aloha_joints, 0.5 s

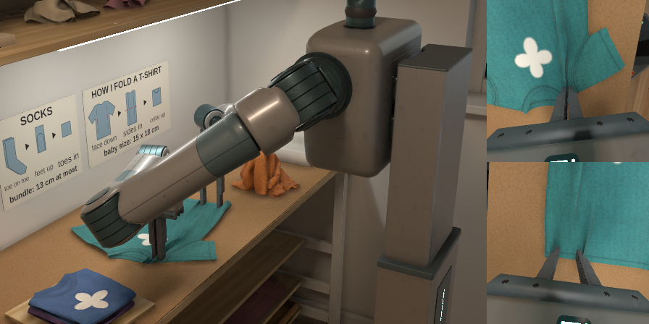R joints 47 33 -66 103 -125 95 -38, 548 -169 15, 0 0 -100, 99 15 0, 41. L joints 51 36 -77 111 -123 90 -10, 497 159 14, 0 0 -100, -99 -15 0, 5. Torso joints 796. Base. Camera -471 1395 892, 47 -80 -37, -87 -50 -1
[0.894, 0.636, -1.343, 1.941, -2.142, 1.578, -0.181, 0.04, 0.824, 0.578, -1.155, 1.791, -2.179, 1.653, -0.672, 0.32, 0.796, 0.000, 0.000, 0.000]

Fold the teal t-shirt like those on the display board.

[0.891, 0.635, -1.345, 1.936, -2.144, 1.576, -0.182, 0.05, 0.812, 0.578, -1.108, 1.834, -2.175, 1.710, -0.458, 0.33, 0.796, 0.000, 0.000, 0.000]
